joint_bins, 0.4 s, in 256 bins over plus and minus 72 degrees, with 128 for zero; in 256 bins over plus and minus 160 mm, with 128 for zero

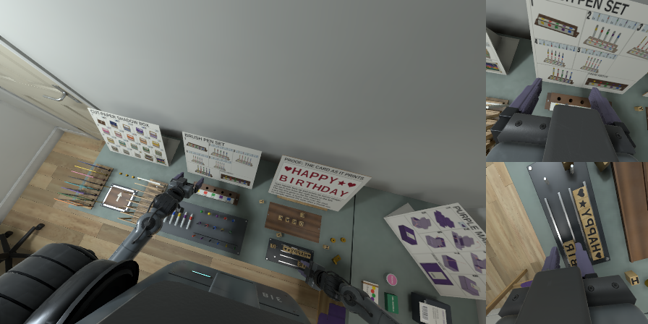R joints -24 65 -57 98 -10 -17 1, 49 -345 59, 0 24 -97, 99 -16 -4, 33. L joints -46 22 -1 123 1 -35 21, 312 300 229, 67 0 -74, 0 -100 0, 94. Torso joints 781. Base. Camera 210 14 1005, 30 8 -95, 26 -97 0

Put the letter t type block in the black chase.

114 129 139 130 133 121 188 90 128 128 128 128 128 128 128 255 128 128 128 128
